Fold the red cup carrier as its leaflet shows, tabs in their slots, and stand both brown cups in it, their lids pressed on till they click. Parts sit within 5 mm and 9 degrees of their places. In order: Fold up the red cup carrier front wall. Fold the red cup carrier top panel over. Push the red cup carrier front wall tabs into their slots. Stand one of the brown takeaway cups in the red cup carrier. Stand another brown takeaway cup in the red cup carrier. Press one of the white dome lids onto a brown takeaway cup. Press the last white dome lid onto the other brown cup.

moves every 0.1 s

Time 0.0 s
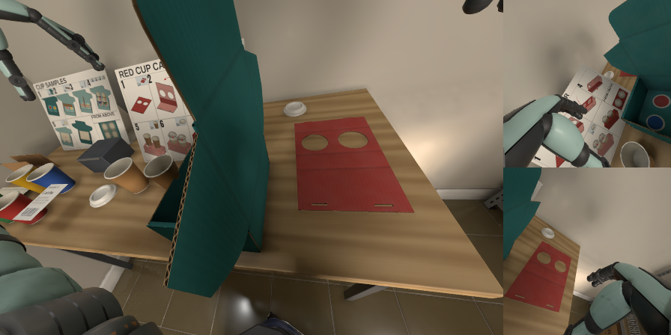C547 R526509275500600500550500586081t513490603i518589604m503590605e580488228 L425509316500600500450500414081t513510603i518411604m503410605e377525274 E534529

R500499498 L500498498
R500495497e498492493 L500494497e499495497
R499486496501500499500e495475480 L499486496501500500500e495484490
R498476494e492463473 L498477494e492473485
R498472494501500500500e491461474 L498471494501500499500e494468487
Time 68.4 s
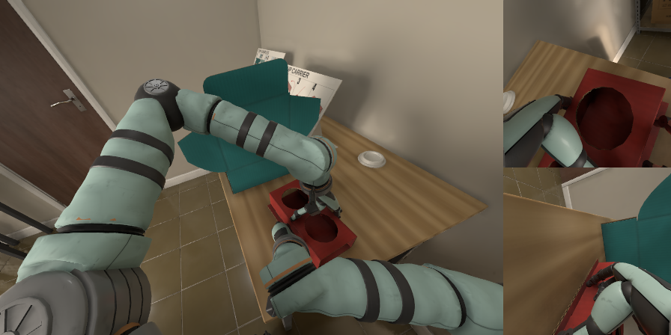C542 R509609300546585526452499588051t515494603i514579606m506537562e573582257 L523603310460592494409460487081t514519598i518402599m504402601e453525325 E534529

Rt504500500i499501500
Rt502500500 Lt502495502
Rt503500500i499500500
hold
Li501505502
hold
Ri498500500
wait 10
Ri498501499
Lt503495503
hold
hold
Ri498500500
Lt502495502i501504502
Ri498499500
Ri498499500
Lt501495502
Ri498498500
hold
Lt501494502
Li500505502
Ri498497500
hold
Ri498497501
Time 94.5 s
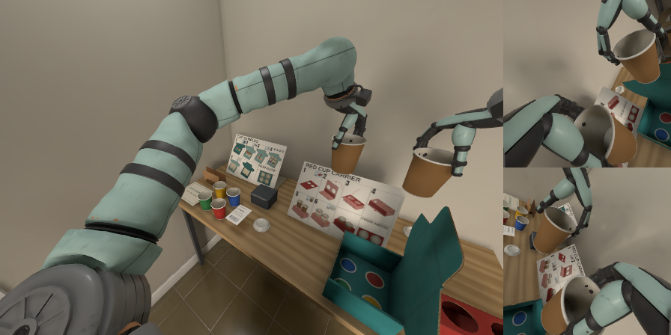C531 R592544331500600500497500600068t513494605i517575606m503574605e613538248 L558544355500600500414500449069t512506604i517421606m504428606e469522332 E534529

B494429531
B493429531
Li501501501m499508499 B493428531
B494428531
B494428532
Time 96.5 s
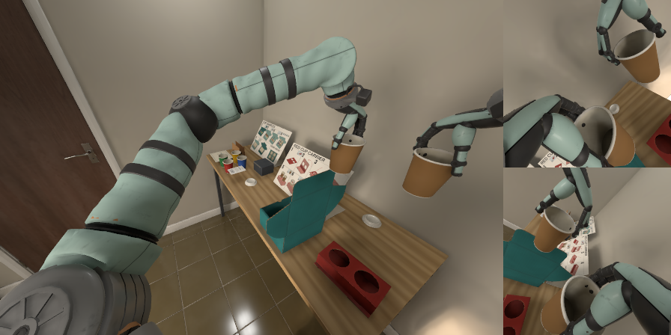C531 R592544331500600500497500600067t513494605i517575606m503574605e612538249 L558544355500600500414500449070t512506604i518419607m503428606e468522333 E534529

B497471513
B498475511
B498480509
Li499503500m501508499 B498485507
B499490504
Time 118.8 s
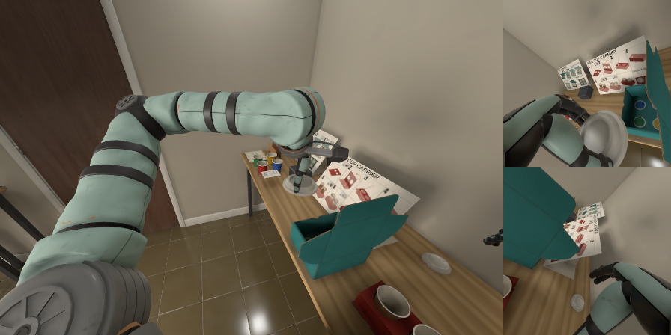C531 R633591303501600500516500599081t513484600i518596601m503595602e629560206 L526561337501600500462500408057t513498605i517428606m503428605e445521334 E534529

B483445556
B482441560
B483440562
B483441562
B484445559
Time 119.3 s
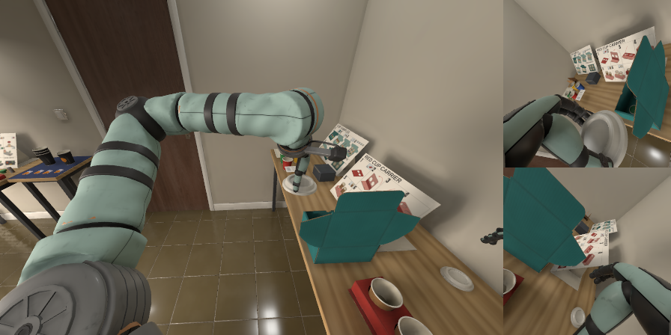C531 R632591304501600500516500599081t513484600i518596601m503595602e627561209 L526561339500600500462500408057t513498605i517428606m503428605e443522337 E534529

B485450553
B486457544
B489466534
B493478523
B497490512
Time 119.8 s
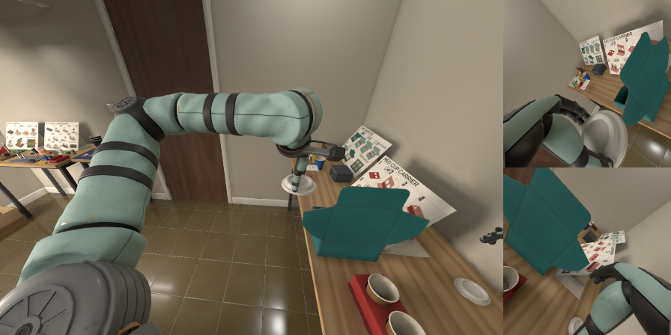C530 R631591305500600500516500599081t513484600i518596601m503595602e628561211 L525561339500600500462501408057t513498605i517428606m503428605e441522336 E534529

B500493507
B503485513
B505473524
B508462535
B510452543
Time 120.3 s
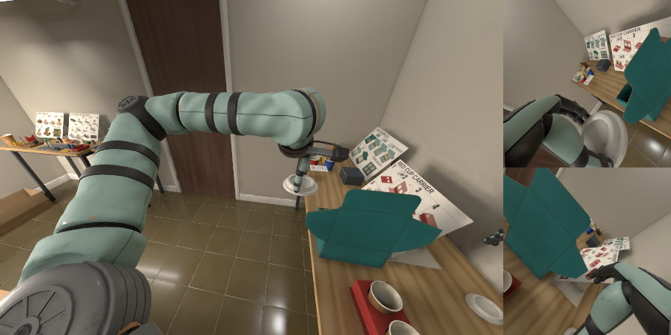C531 R633590303501600500516500599081t513484600i518596601m503595602e630561206 L527561338501600500462500408057t513498605i517428606m503428605e445521334 E534529

B511445549
B513441553
B513441554
B512444552
B511449546
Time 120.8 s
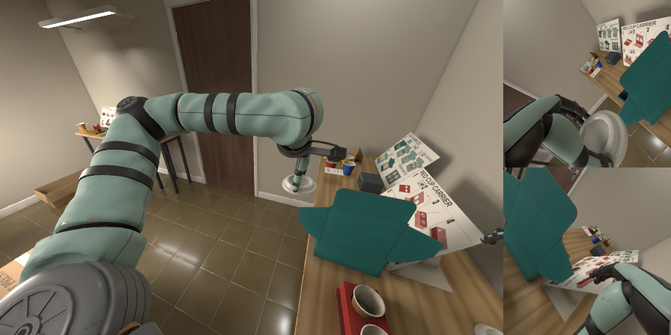C531 R632591304500600500516500599081t513484600i518596601m503595602e626561208 L525561339500600500462500408057t513498605i517428606m503428605e441522335 E534529

B509457538
B506469528
B503481517
hold
hold
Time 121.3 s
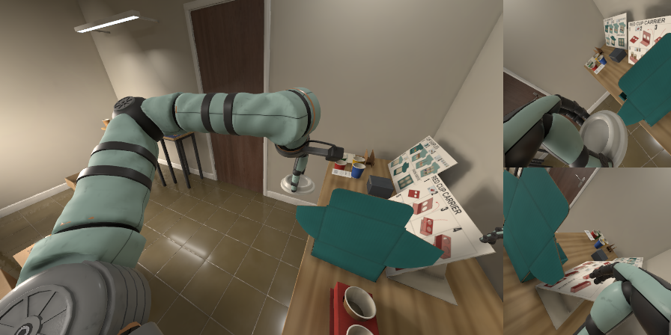C530 R631591304501600500516500599081t513484600i518596601m503595602e628560210 L524561339500600500462500408057t513498605i517428606m503428605e440522333 E534529

hold
hold
hold
hold
hold
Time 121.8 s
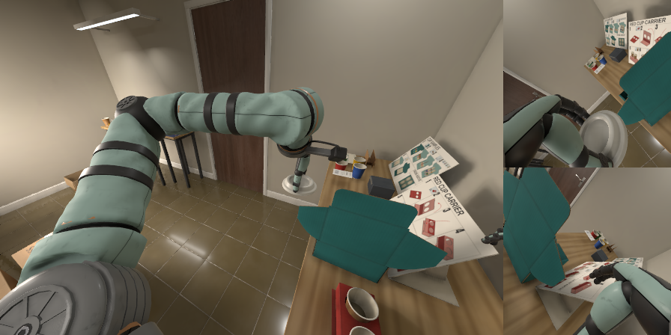C531 R632591304501600500516500599081t513484600i518596601m503595602e629561209 L526561338500600500462500408057t513498605i517428606m503428605e442522333 E534529

hold
hold
hold
E496501
E479508
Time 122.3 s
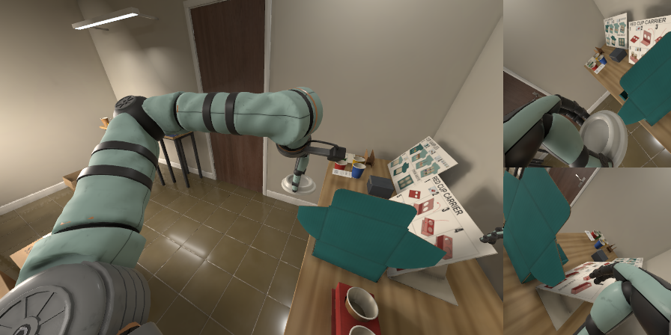C531 R632591304501600500516500599081t513484600i518596601m503595602e630561209 L525561338501600500462500407057t513498605i517428606m503428605e443522332 E534529

E450520
E417534
E387547
E367555
E359558
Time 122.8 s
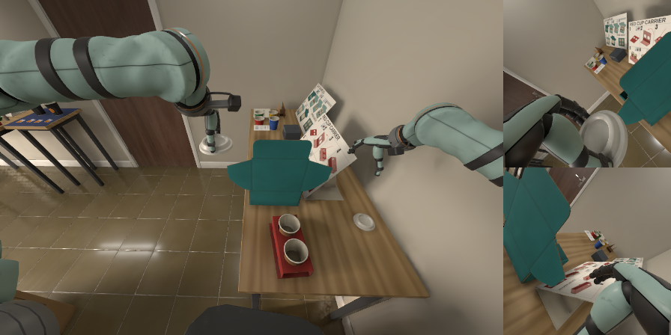C544 R575586362501600500463500593081t513484600i518596601m503595602e622556279 L466556337500600500515500401057t513498605i517428606m503428605e398517290 E503541

E365555
E383547
E412536
E448521
hold
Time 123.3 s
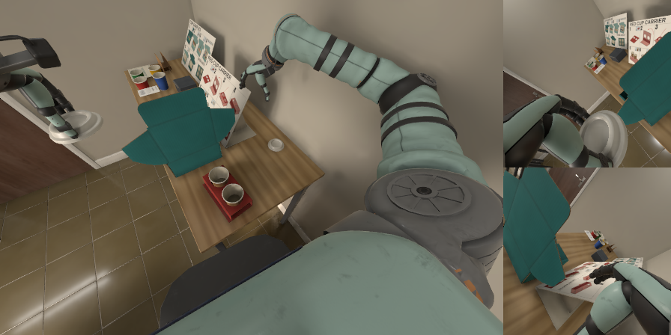C556 R498582384500600501422500562081t513484600i518596601m503595602e581552335 L417552307500600500562500422057t513498605i517428606m503428605e381513232 E473554

hold
hold
hold
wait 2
R510517504500507500500t500502502i500495503m500497502 L516515501500504500500
R520536510500515500500t500504503i500493504m500495503 L532532504500508500500
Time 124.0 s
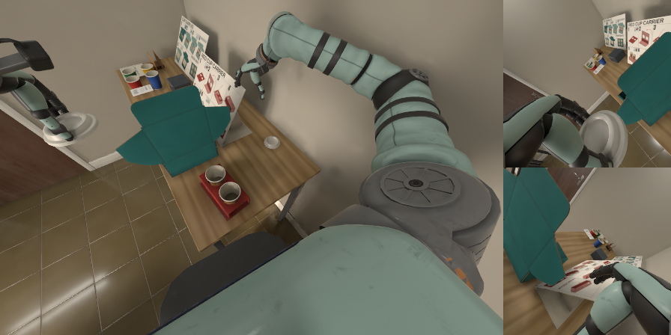C556 R496583384500600501422500562081t513484600i518595601m503595602e580553336 L416553306500600501563500422057t513498605i517428606m503428605e382514233 E472554

R524542512500517500500i500492503m500494502 L538538506500510500500
R525541512500517500500t500507503m500494501 L539538506500510500500
R524541512501518500500t500506502i500498501m500498501 L538538504500510500500
R523541511501518500500t500510503i500497501m500497501 L537538503501510499500t501489500i501508500m499504500
R522540510501517500500t500499500i500502499m500499500 L536537504501510499500
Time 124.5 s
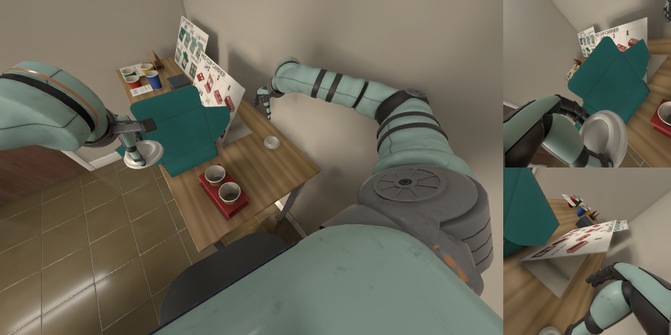C556 R510610392500600500449500586081t513492604i517585606m503588605e585562332 L439577310500600500545500411057t513498605i518428606m503428605e386523250 E472554

R522541510500517500500t500505501i500498500m500496500 L536537504500510500500
R523541511500517500500t500498500i500503499m500499500 L537538504500510500500e518533530
R522541511501517500500 L537538505501510499500
R518542509501514500500m500501500 L537538505501510499500
R514541507501511500500 L536537504500510500500
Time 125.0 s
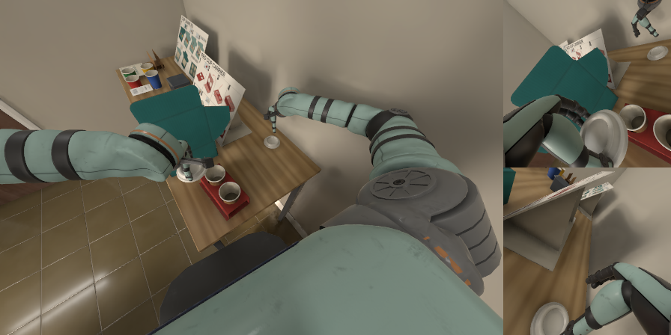C556 R522633399500600500478500597080t513493604i517584606m503586605e584573329 L460599314500600500528500404057t513498605i519428606m502429605e397540267 E472554

R508541504501507500500 L536537504500510500500
R504538501501504499500 L535538504501509499500
R501522499 L530539504501508499500
R499506498 L525541503501507499500
L516542501501505500500
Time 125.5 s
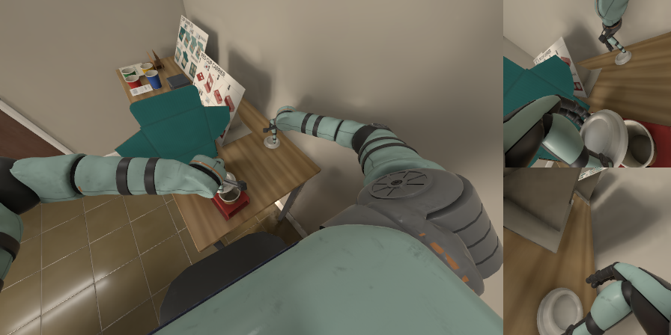C556 R525649400500600500485500599081t513492604i517585606m503586605e580581328 L478621317500600499512499401057t513498605i519428606m502429605e410559275 E472554

L507540500
L501524500
L499507499
L499500499
hold
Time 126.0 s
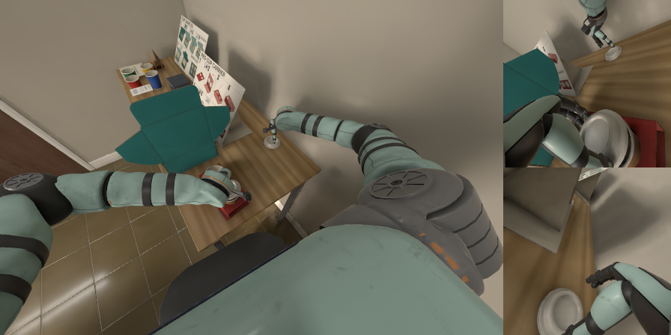C556 R525649400500600501485499599081t513492604i517585606m503586605e580582328 L480633318500600500510500400057t513498605i519428606m502429605e413567274 E472554

hold
Li498509499m501503499
hold
R499497499
hold
hold
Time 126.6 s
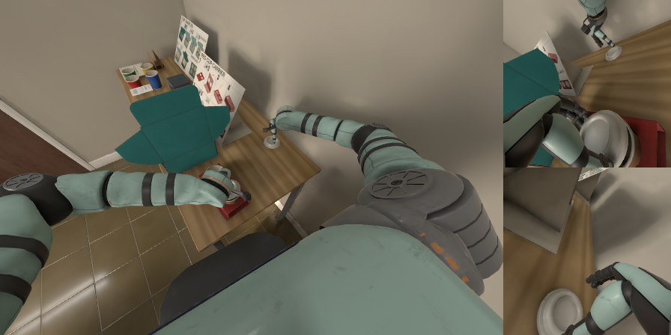C556 R525649401500600501485500599081t513492604i517585606m503586605e580581328 L480633318500600500510500400057t513498605i518428605m503430605e413567274 E472554

hold
L500501499
L501505500499500499500
L501507500498500499500
L499508499498500500500
L499508498
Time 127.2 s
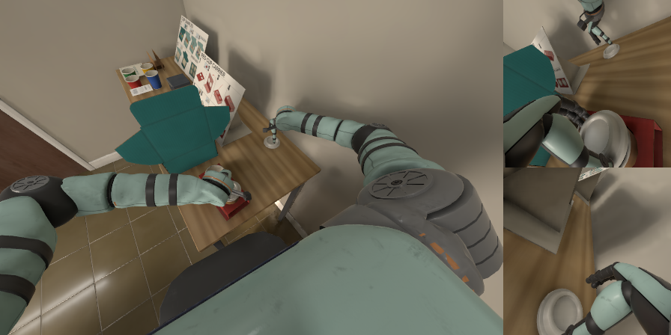C556 R525649401500600501485500599081t513492604i517585606m503586605e579581328 L480636318500600498510498401057t513498605i518428605m503430605e414569274 E472554

L499507499499500500500
L499508498i500508500
L499508498
R499499500 L499510498502500500500
L499510498504500500500
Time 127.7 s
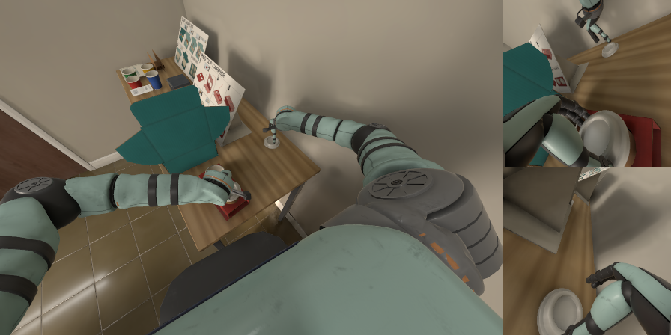C556 R525649401500600501485499599081t513492604i517585606m503586605e579582329 L480637319501600497510497401058t512500604i518428605m503430604e414570275 E472554

L499512497506500500500
L499513497506500501500e502509497
L499513498505500501500
hold
L498514499
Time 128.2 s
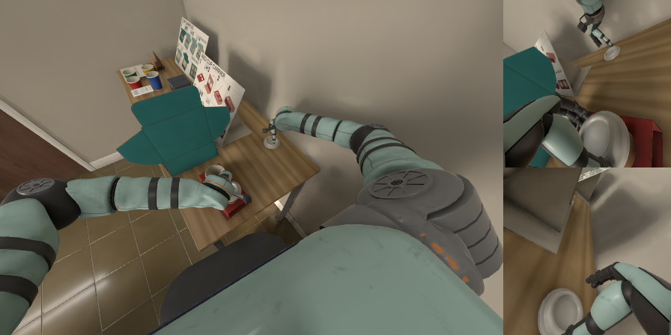C556 R524649402500600501485499599081t513492604i517585606m503586605e578582330 L480637320501600502509502400059t511501604i518428605m503430604e414571275 E472554

hold
hold
L498515499507500502500
L498516499510500502500
hold
L499500501500500500500
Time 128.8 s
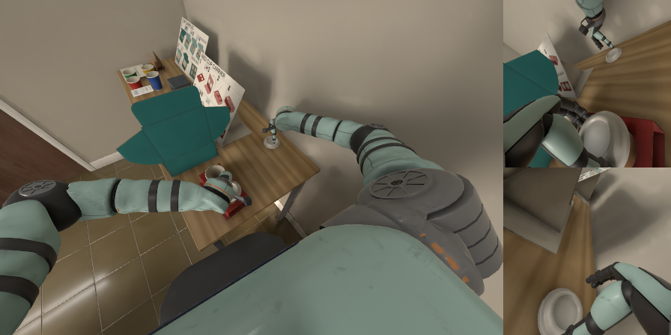C556 R524649402500600501485499599081t513492604i517585606m503586605e578582330 L481637320500600506509506401059t511501604i518429605m503430604e414572275 E472554

L499500501499500500500
L500500501t501485501i499508500m501503500
hold
hold
L499504498500500500500
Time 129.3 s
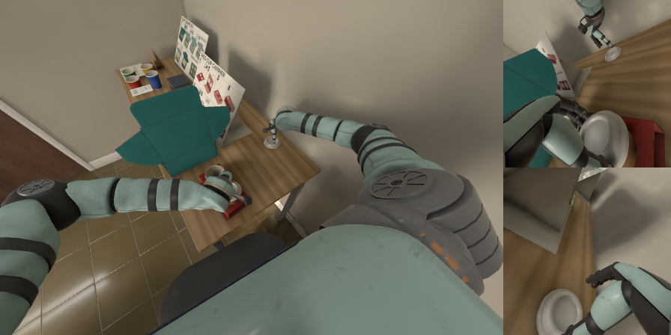C556 R525649401500600501485499599081t513492604i517585606m503586605e579582328 L481637319500600504509504400058t512499604i518428605m503429605e414571273 E472554

L498508499498499500500
L498508500
hold
hold
L498504498t501488501i499507500
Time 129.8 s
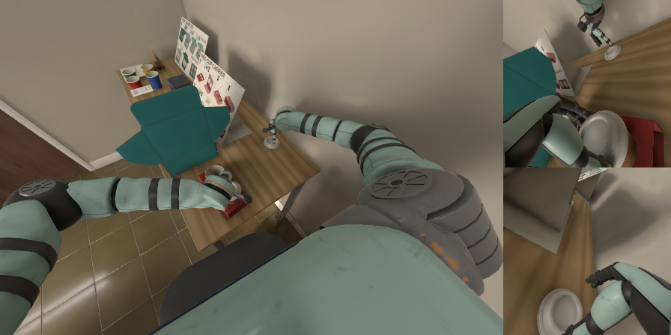C556 R524649401500600501485499599081t513492604i517585606m503586605e579582329 L480637319500600502510502401058t512499604i518428605m503429604e414572274 E472554

L498501498t501490501i499505500m500502501
L499501499t501492500
Lt501493500i500504500m500501500
Lt500494500i500503500
L499501498
Lt500495500
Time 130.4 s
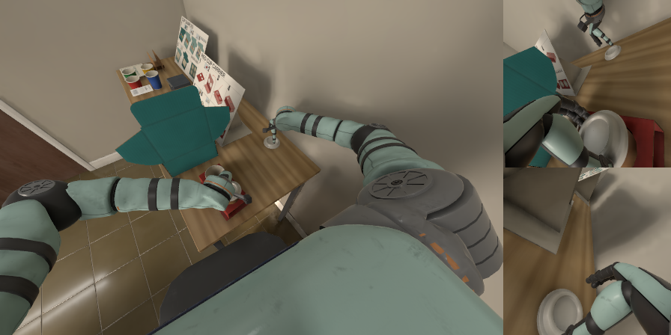C556 R525649401500600501485499599081t513492604i517585606m503586605e579582328 L480637319500600502510502401059t512499604i518427605m503429605e414571274 E472554

hold
Li499503500
hold
Lt500495501m501500500
Li500503500
Lt500496501
L499498499
L499494499
L499490498
L500489498e499491503
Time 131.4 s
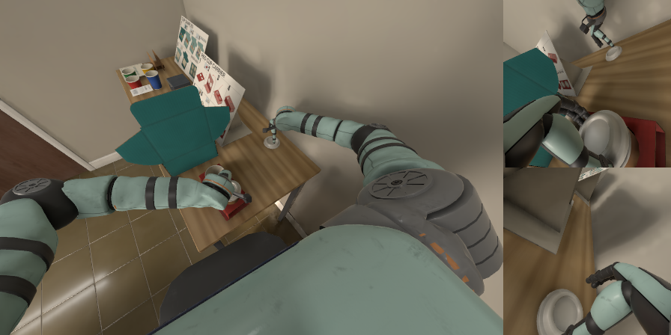C556 R525649401500600501485500599081t513492604i517585606m503586605e579582328 L480634318500600502510502401059t512499605i518427605m504428605e414570273 E472554

L500493498
hold
hold
hold
L499501502495500500500
L499503504490501499500
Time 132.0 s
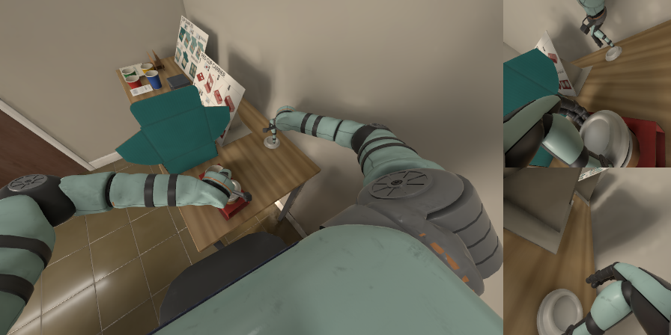C556 R525649401500600501485499599081t513492604i517585606m503586605e579582328 L480634319500600499510499401060t512499605i518427605m504428605e414568275 E472554

L499504503493501499500
L499503500
L499502498
hold
L500499497
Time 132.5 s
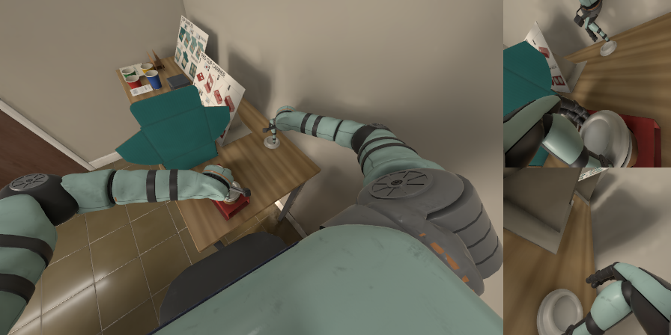C556 R525649401500600501485499599081t513492604i517585606m503586605e579582328 L480636319501600492509492401060t512499605i518427605m504428605e414568275 E472554

L500498496
L500498496
L500499496
L500500496503500500500
L500501496506500501500
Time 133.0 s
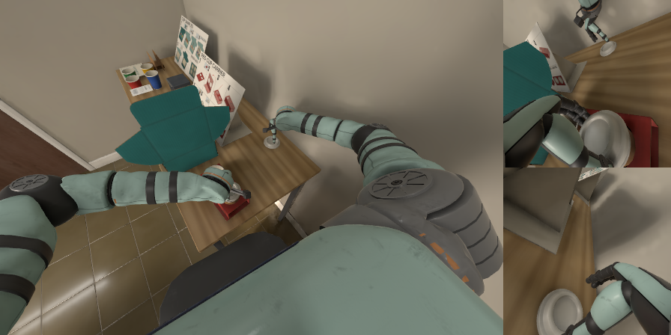C556 R525649401500600501485500599081t513492604i517585606m503586605e579582328 L480636318501600494509494401060t512500605i518427605m504428605e414569274 E472554

L499502496507499501500
L499501496506500500500
L500501497506500500500
L500502498505500500500
L500502498503500500500
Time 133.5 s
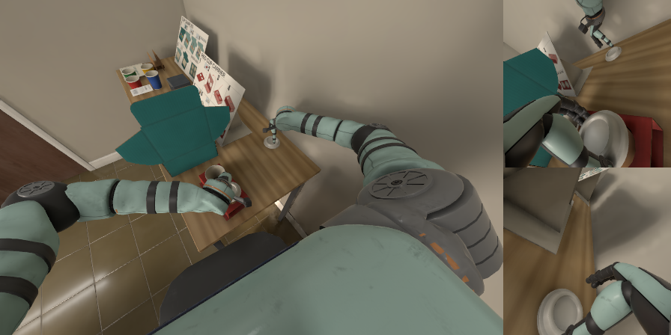C556 R525649401500600501485499599081t513492604i517585606m503586605e579582328 L480637318500600505509505401060t512500604i518427605m504428605e413572273 E472554

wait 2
L499500499t501496500i500502500m500501500
L499499499t500499500i500501500
Lt500501500i500499500m500499500
L500499499500500500500t500501500m500498500
L499498499497500500500t500502500i500498500m500497500
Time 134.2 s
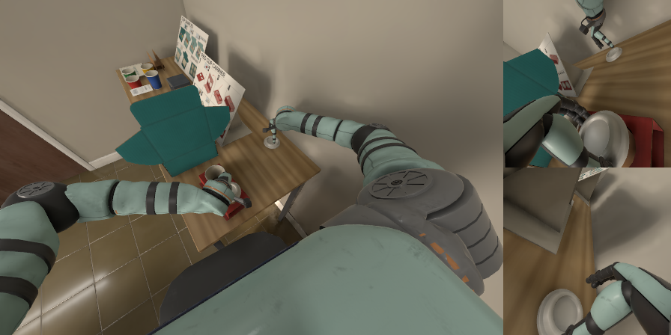C556 R525649401500600501485500599081t513492604i517585606m503586605e579582328 L480637317500600506510506401062t511501604i519426605m504427605e413572273 E472554

L499497499495500500500t500502500i500497500m500497500
L500496499496500500500t500503500i500496500m500497500
Lt501500500i500495500m500495500
Lt501498500i499497500
hold
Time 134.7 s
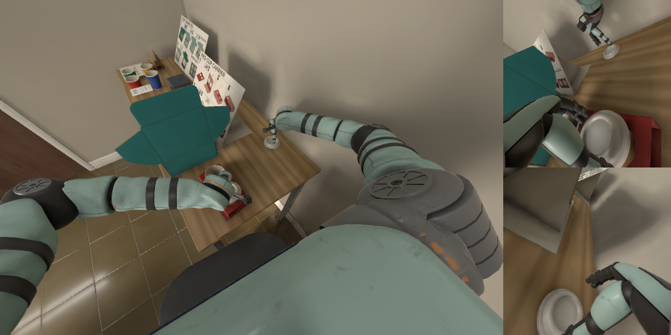C556 R525649401500600501485500599081t513492604i517585606m503586605e579582328 L480636317500600500510500400070t512504604i519421605m504422605e414570274 E472554

hold
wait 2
L500500500t501496501i500502501m500501501
L500501500501500499500t501492501i500505501m500503501
L499502500t500497500i500501500m500501500
L499504499t500495500i500503500m500502500e502501500
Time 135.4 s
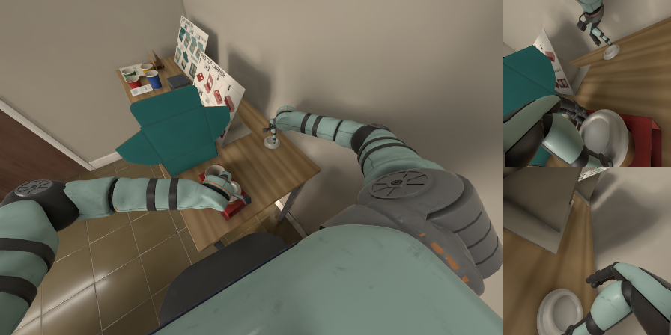C556 R525649401500600501485499599081t513492604i517585606m503586605e579582328 L480637318501600501510501400063t513497605i518423606m504422605e413571273 E472554

L500505499t500490500i500505500m500503500e503500501
L500505498i500507500
L500507498i500506500m500504500
L500509499t501493500i500504500m500503500
L499509499t501495500i500503500
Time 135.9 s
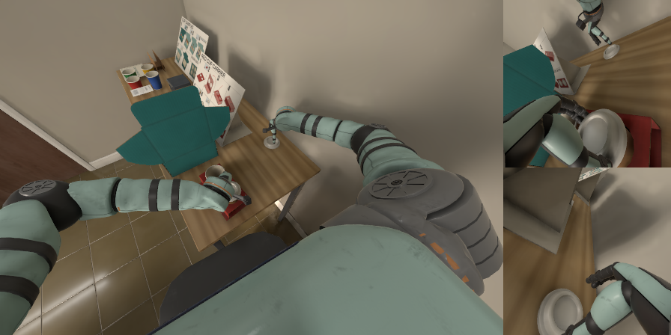C556 R525649401500600501485499599081t513492604i517585606m503586605e579582329 L480639319500600502510502400063t512498604i518423605m503423604e414572274 E472554

L499508498t501496501m500502501
Li500501500
Lt501497500m500501501
Lt501497500
Lt501498500
hold
Li500500501
R500501500t500505501i501500500m500498500 L499507498t501498500
R501511502t500507501i500495500m500492500 L499504498t500499500i500501500
